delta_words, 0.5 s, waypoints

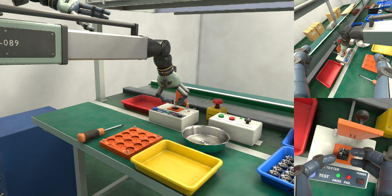R 114 293 941, 28 91 31, 90 -14 -41, 26, tips 0 -22 130, 12 21 131, -12 21 131. L -173 -20 907, 91 41 -6, -21 33 -92, 126, tips 0 75 145, 12 -74 147, -12 -74 147. Camera 371, 0 28 96, 100 -1 0

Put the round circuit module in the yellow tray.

R right 3 down 21 away 3 open 3t500499500i500502500m500501500 L right 0
